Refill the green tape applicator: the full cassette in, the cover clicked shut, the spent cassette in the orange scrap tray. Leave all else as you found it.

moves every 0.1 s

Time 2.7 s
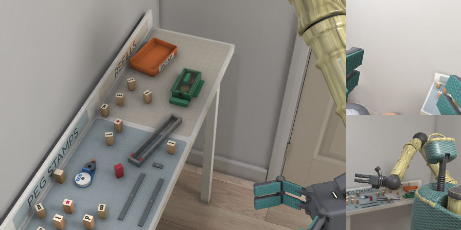C547 R533689368402507483486527595112e558634483

hold
R500499500
R500495500e500495500
R500490500e500490500
R500486500e500485500
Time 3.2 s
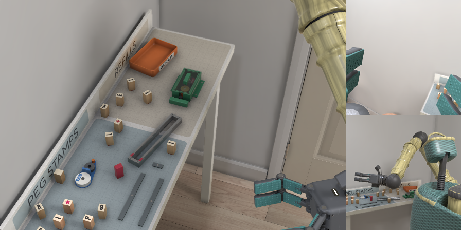C547 R533686368402507483486527595112e558632483

R500482500e500482500
R500478500e500479501
R501475500e501478502
R501475500e501478501
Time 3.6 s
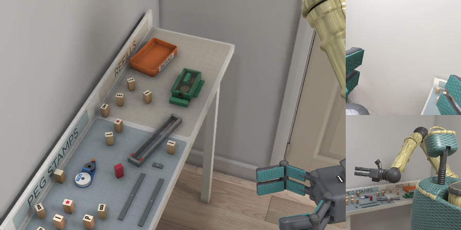C547 R533677368402507483486527595112e559623484

R500477500e501478500
R500479499e500479500
R500479499e500480500
R500480500e500480500
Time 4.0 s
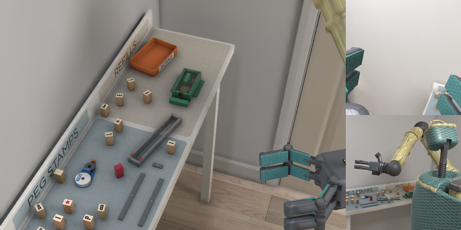C547 R533667368402507483486526595112e559614484

R500480500e500480500
R500481500e500480499
R500480500e500480500
R500480500e500480500
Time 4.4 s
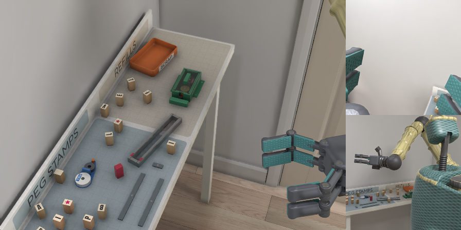C547 R533658368402507483485526595112e559605484

R500479500e500480500
R500480499e500480499
R501481499e499480499
R501479500e500479500
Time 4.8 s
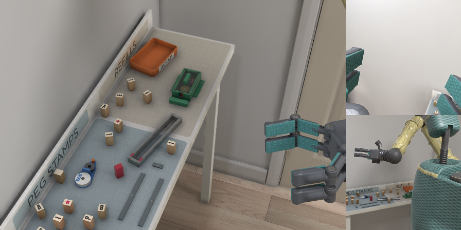C547 R533650368402507483485526595112e559596484

R500478500e500479501
R500479500e500480500
R500481500e500480499
R500481500e500479499
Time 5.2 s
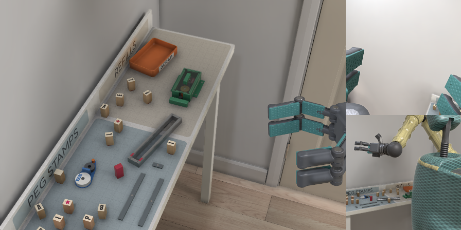C547 R533640368402507483486527595112e559587484

R500479500e500479500
R500479500e500480500
R500480500e500480500
R500482499e499480499
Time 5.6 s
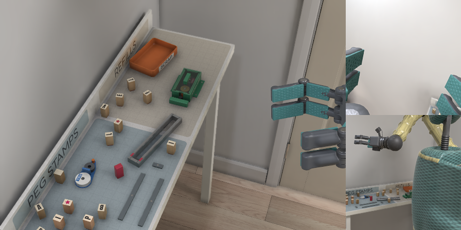C547 R533631368402507483486527595112e559578484

R500485499e498481497
R500490500e498486498
R500495500e499493499
R500498500
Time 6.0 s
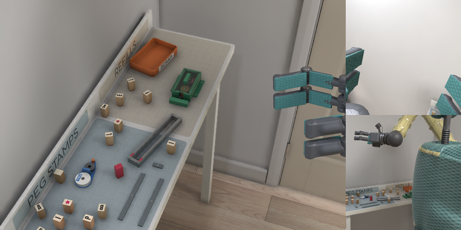C547 R533627368402507483485526595112e558572483

hold
hold
hold
R500500500
R497501502
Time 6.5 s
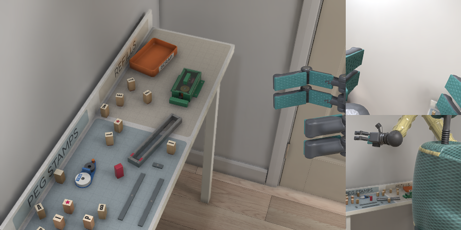C547 R533627368402507483485526595112e558572483

R492504505502501499500e501500505
R486508509503502498500e502499507
R480511513503502498500e502499511
R474515517504502497500e502500514
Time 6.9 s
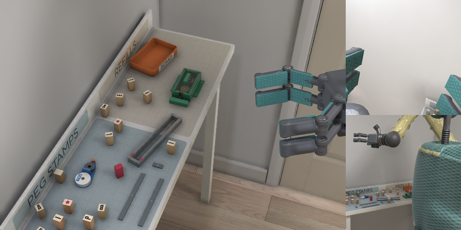C547 R526631373402510486489523597112e558572486

R470519522505503496500e503500517
R466522528506504495500e503501520
R463526534506504493500e504501523
R460529540506504492500e505501526
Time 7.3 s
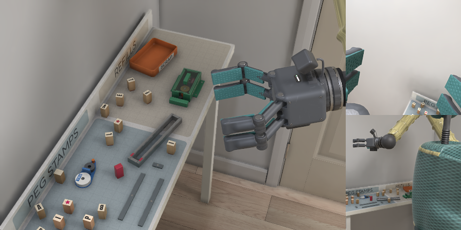C547 R510642386402520493496515599112e560572495

R458532546507505492500e506502527
R457535554507506491500e507503529
R459538560506506490500e509503532
R462541566505506489500e509504533
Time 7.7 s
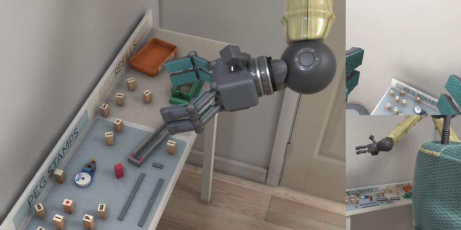C547 R491658410406533503505505600112e562573507

R466544572505506488500e510505535
R470546577504506487500e512505535
R475548581503506486500e514506535
R481548583502506486500e515507535
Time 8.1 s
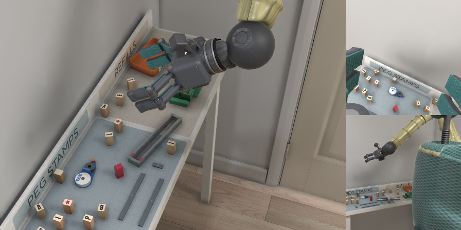C547 R478679445414550513514497599112e567576523

R489549584501506487500e515508535
R496550584500506487500e516508533
R502550583499506487500e516509532
R509549579498506487500e517509530
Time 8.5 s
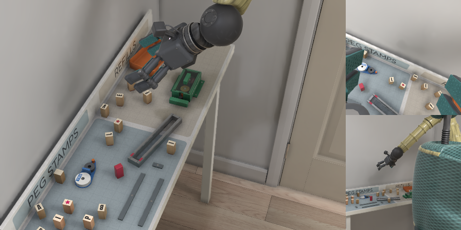C547 R477701482427565519521495598112e574581538

R515548575497506488500e516509528
R519545569497505488500e516509526
R523542563496505489500e515509524
R525540557496505490500e514509521
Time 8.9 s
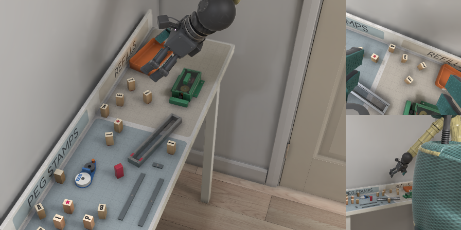C547 R486721512440577520527496596112e581586551

R526536551497504492500e513508518
R526532544497504493500e512507516
R525528537496503493500e511506514
R523524531497503494500e509506511
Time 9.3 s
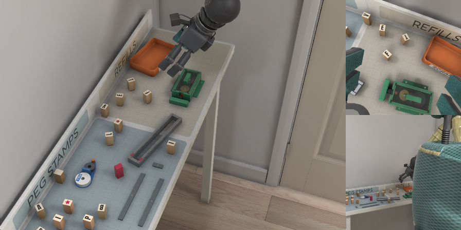C547 R497735531449584518531499595112e587590560

R519519524498503495500e507505508
R515515518498502496500e505503505
R511510512e503501503
R506505506499501499500e501500501
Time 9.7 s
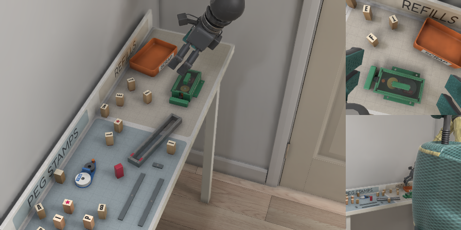C547 R503740538453587516534500594112e590592563

Re499500500
hold
R500500499
hold
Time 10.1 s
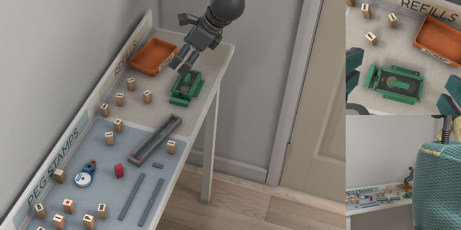C547 R503741538454587516534500594112e590592563

hold
hold
R500499499
hold
R500499499
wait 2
R501504501500500500460
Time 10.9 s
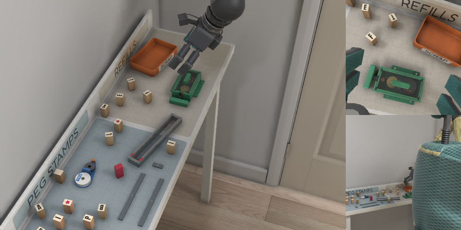C547 R503741538454587516534500594112e590592563

R502511503500500500460
R502521504501499500460
R502527504501499500463
R502527503
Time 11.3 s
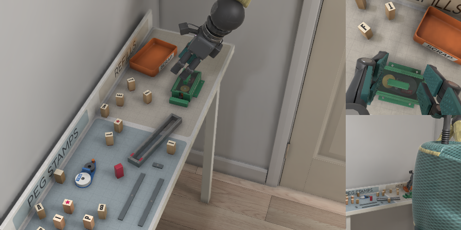C547 R504751540454587517533499594052e588600568

R501522500
R501515499
R500509499
R500504499
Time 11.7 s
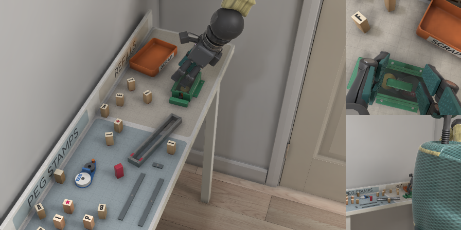C547 R504757540454587517533500594053e586608572

hold
hold
R500500500500500500460
R500500500500500500460
R500500499500500500460
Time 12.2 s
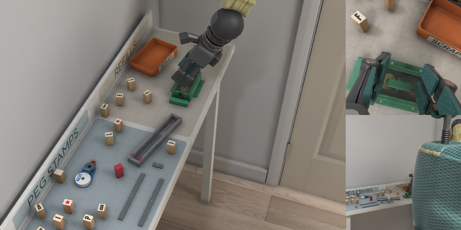C547 R504757540454587517533500594042e586608572

R500500499500500500460
R501500500500500500490
R501500500500500500490
R501500500500500500490
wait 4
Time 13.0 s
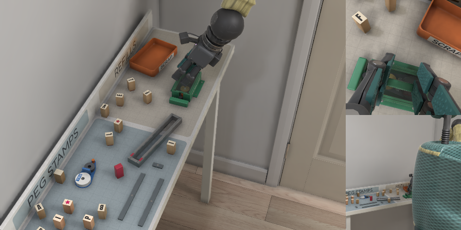C547 R504757540454587516533500594038e587608572

R501495500
R500489500
R498479497
R494472491
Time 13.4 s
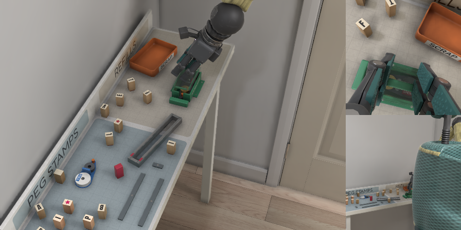C547 R503751539453587516533500594038e588604571

R482481478e480479472
R470491466e464487465
R463497459e458494463
R463499457e459499464
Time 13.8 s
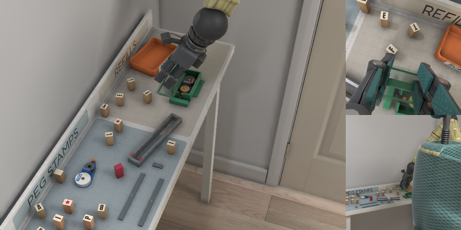C547 R490747524454587517533499594038e575598557

R465500457e461503464
R465503458e464506466
R468513463
R474523471
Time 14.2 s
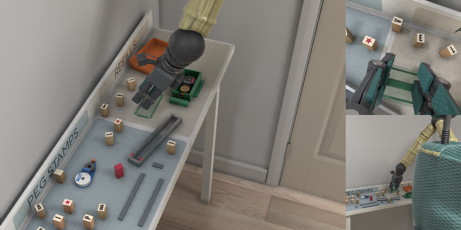C547 R476752507454587517533499594038e558601541

R486528484
R496527496
R501520501
R501513501
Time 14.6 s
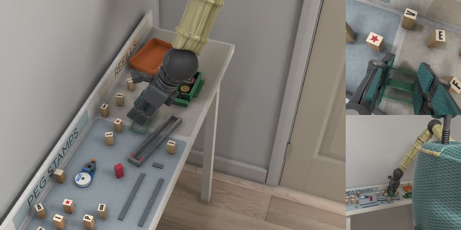C547 R473762504454587516533500594038e551611540

R501506500
hold
hold
hold
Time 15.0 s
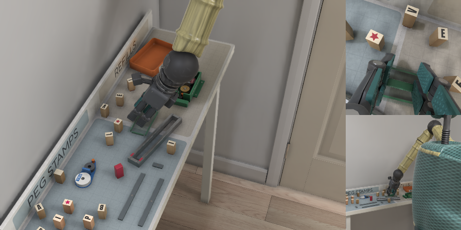C547 R473763504454587516533500594038e550613541

hold
hold
R500500500500500500517
hold
hold
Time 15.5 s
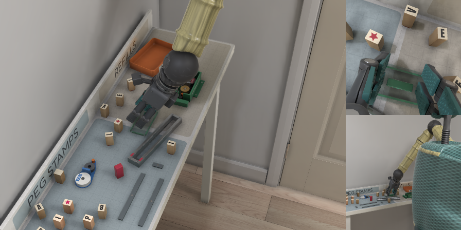C547 R473763504454587516533500594055e551613541

hold
hold
hold
R500493500
R500486500
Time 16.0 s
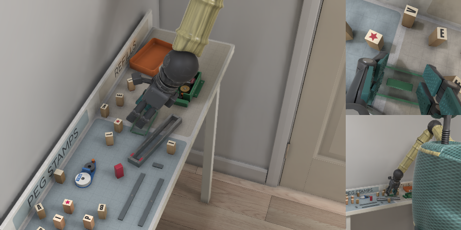C547 R473762505454587516533500594055e551612541

R504475504e511476496
R510468510500500500463e519470500
R521470521e529473514
R530480533e536482528
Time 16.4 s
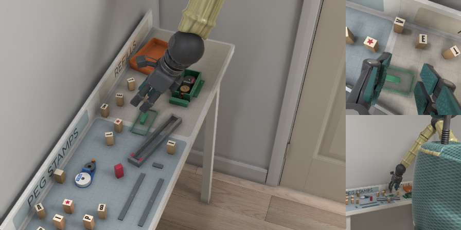C547 R478750510453587516533500594036e560601543

R535490540500500500500e539491535
R536497541
R536501540501500500500
R535504539
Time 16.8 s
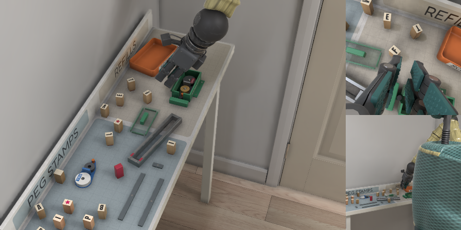C547 R493747527453587516533500594018e577599559

R531512535
R525521528
R515525516
R505524505500500501500e499523513
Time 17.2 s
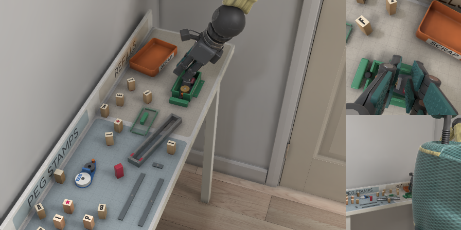C547 R504755540453587516533500594018e588607572

R501517500e495516506
R500510499e497511504
R500504500e498506502
R500501500e499502500
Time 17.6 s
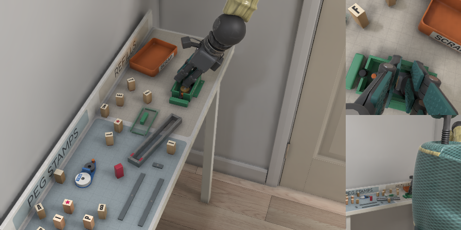C547 R505761540452586516533500594018e586612574

R500500499e500501500
R500500499501500500482e500501500
Re499500500
hold
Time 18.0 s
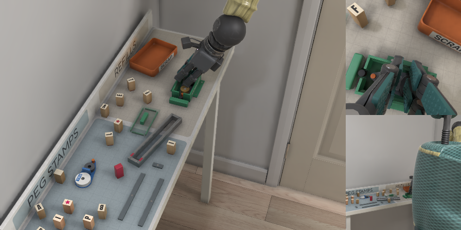C547 R504761540452586517533500595005e586613574

hold
hold
hold
R501495500
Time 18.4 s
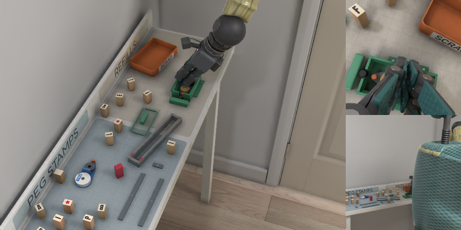C547 R504761540452586517533500594004e586613574

R500488501
R499477502
R496470506
R486473518500500499500
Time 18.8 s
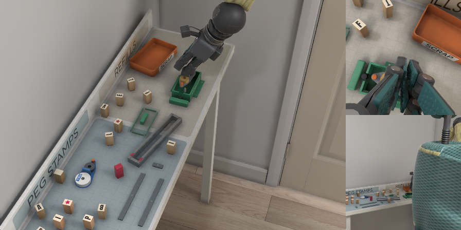C547 R503751542452586517533500594004e589605572

R474481531
R466490540
R465497543e480492480
R468499541e476497480
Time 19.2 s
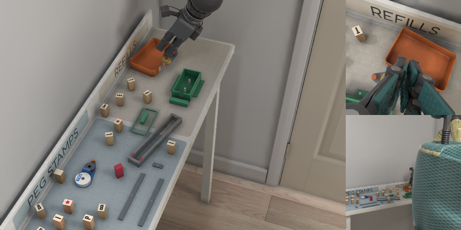C547 R490747557453587516533500594004e583597563

R471499537e475499480
R476503530e477504485
R482508523e482510492
R490510514e491511501
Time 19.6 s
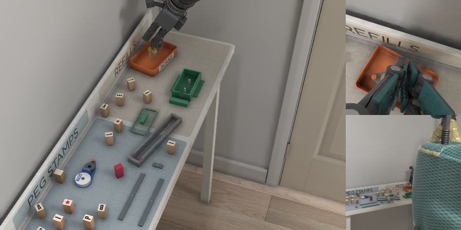C547 R479750572453587517533500594004e573598555

R496509506e497510506
Re501506506
Re502502503
Re501500501
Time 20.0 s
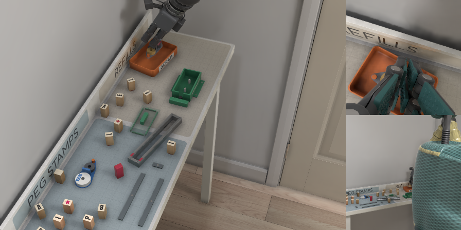C547 R478751573453586517533500594004e572601556

Re500500500
Re500500500
Re500500500
R500500499
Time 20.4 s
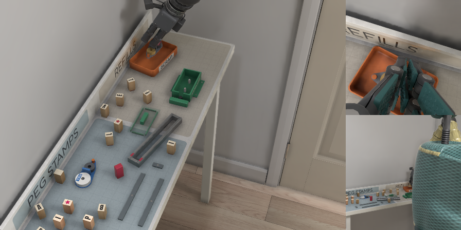C547 R478751573453586517533500594004e572601557

R500505498
R501510498
R501516499500500501500
R501519499
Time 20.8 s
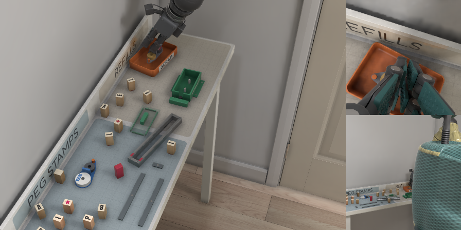C547 R479757572452586517533500594004e573606561

R501516500
R500510499
R499503498
R500500499
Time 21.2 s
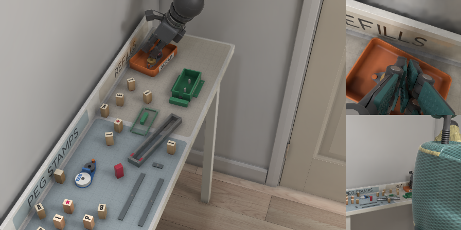C547 R478761572452586517533500594004e574611565

hold
hold
hold
R500500499500500500514
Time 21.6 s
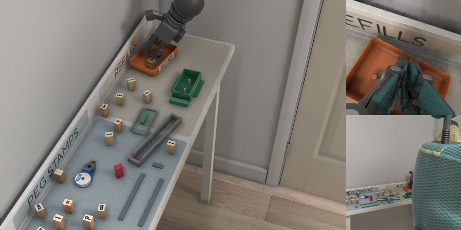C547 R478761572452586517533500594004e574611565

hold
hold
hold
hold
hold
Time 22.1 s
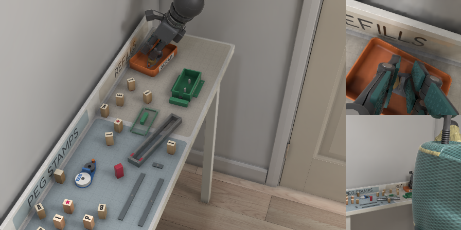C547 R478761572452586517533500594020e574611565

R501494500
R500488499
R498477494
R495470486500500500540
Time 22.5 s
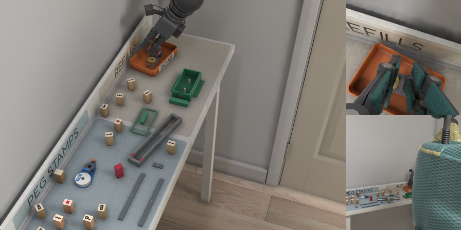C547 R478754571452586517533500594020e574606562

R491473471500500500540
R486481458500500500540e483480469
R483490452500500499540e479488470
R482497451500500499521e479496475
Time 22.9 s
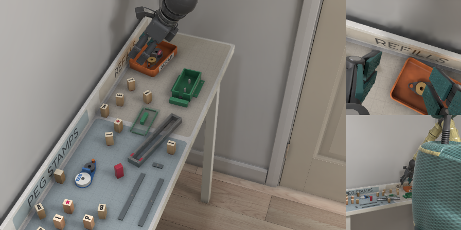C547 R472747553452586517533500594083e568598550

R483500451e480500478
R483499450500499500500e480500477
R484499450e480500476
R483499450e480501474
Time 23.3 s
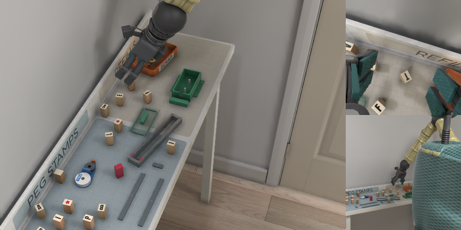C547 R465747531452586517532500595084e559598540

R483499450e480501472
R483500450500499501500e479501470
R483500450
R483499451
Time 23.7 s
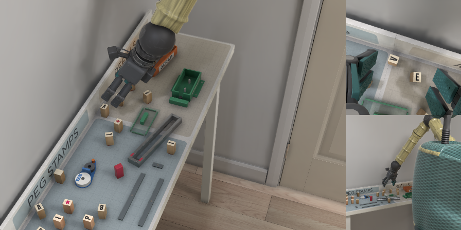C547 R457747509452586516532500595084e550598526

R483499451
R483499451500499500500e483502463
R483500451e484502462
R482499450e485504464
